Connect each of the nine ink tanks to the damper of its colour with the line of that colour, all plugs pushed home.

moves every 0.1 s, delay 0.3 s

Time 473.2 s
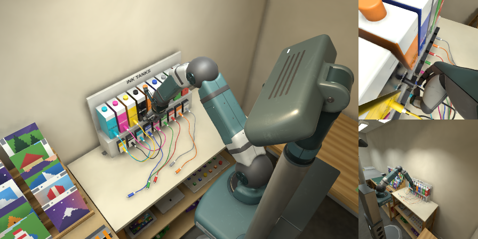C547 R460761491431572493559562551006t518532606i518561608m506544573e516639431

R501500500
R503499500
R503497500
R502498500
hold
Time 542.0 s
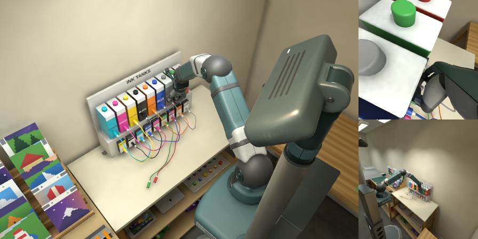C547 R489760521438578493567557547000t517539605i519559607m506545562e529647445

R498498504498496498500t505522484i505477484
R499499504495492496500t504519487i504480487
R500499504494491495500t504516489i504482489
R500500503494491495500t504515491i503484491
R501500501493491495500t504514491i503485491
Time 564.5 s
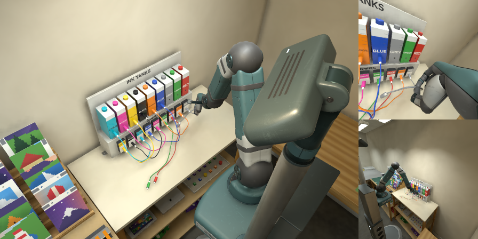C547 R520749496471596504513500599000t518537606i520549607m507545563e545622424

R510521488499496495500
R508522492499496496500
R507524494500496496500
R507525496500496496500
R508524498500497496500
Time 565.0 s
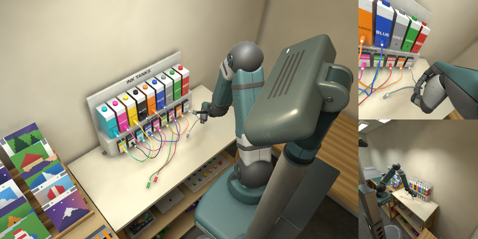C547 R527757490479598502507500600000t518537606i520549607m507545563e546624428

R513520501500499497500
R518517504500501497500
R520515507500502497500
R520514508500502497500
R519516507500501497500
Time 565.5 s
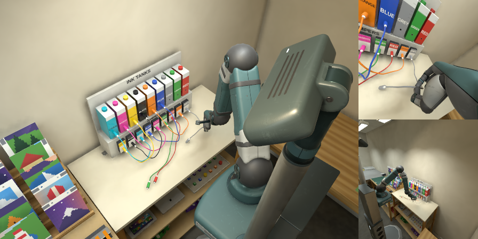C547 R533770488486599500502500600000t518537606i520549607m507545563e546632438

R518518506500501497500
R517520505500501497500
R515521506500500497500
R513522505500500497500
R511522503500500498500
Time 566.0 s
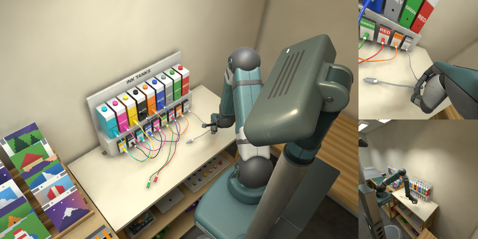C547 R543779492491600500504500600000t518537606i520549607m507545563e551640445

R509522502500499498500
R508520502
R506517502500500499500
R504514501
R502511501
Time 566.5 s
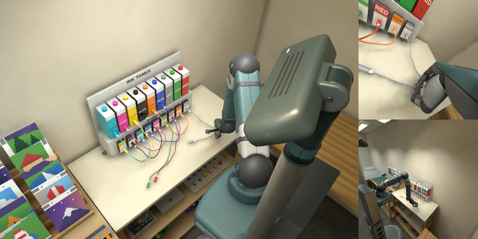C547 R549792494496600500503501600000t518537606i520549607m507545563e554651452

R501508500
hold
R501501500
hold
R500500500
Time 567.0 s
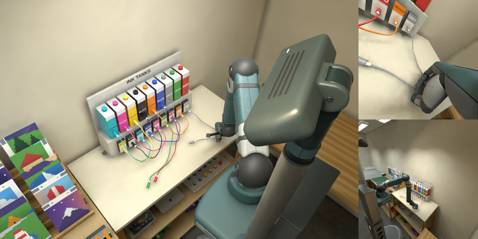C547 R550798494496600500503501600000t518537606i520549607m507545563e555658456

hold
hold
Rt500506497i501497497m500500502
R500500500501500500500t500497500i499509500m500499503
Rt500491501i498517500m499499509
Rt500488502i497518501m499500506
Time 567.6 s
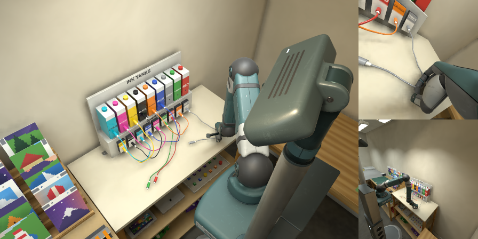C547 R550798494496600500503500600000t518537606i520549607m507545563e555658456

Rt500490502i498513501m499500506
R500498500t499496500i499505501m500499504
R499493500t500500499i500501500m500499504
R498487499500499500500i500499500
R495484498500498500500
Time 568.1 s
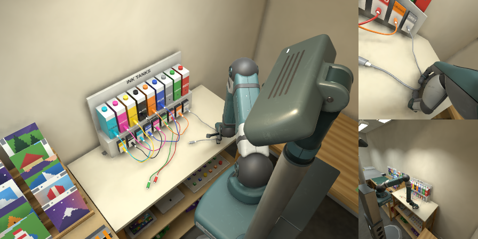C547 R550798494496600501503500600015t517526608i517568608m506544571e555658456

R490483498500497500500
R482485497499496500500i500499500
R476487495500494500500
R472490494500493500500
R469494493500492500500
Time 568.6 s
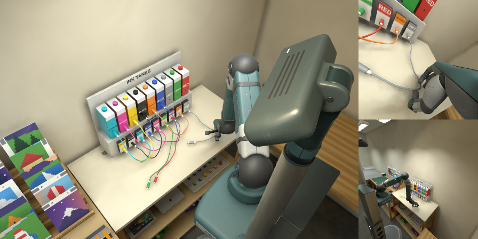C547 R547791494497600500500500600014t518527606i517568608m506543574e554652453

R468496494500492500500
R469498494500493500500
R472502494500493500500
R476506495500494500500
R483509497
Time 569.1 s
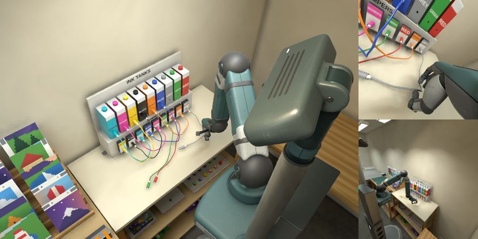C547 R532787490497600500486500599014t517527606i517567608m506543574e544647449

R490510498500498500500
R495509499500499500500
R497507500
R498504500
R499502500500500500500
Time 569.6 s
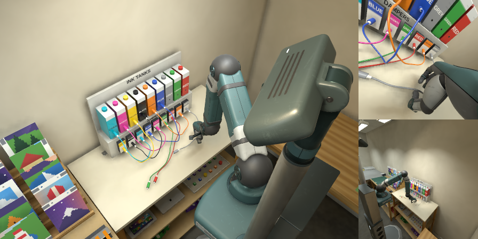C547 R523791489497600500478500598014t517527606i517567608m506543574e537650450

R500500500
hold
hold
R500498499
R499496499500499500500
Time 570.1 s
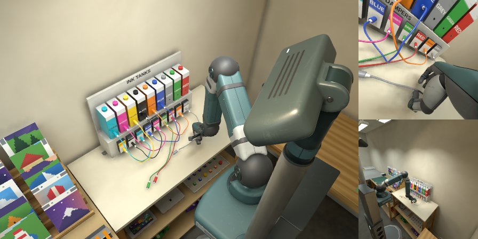C547 R522792489497600500478500598014t517527606i517567608m506543574e537652451

R496491497500498499500
R492486495500496499500
R488481493501494498500
R485480490501492497500
R482482489501490497500
R480486488501490497500
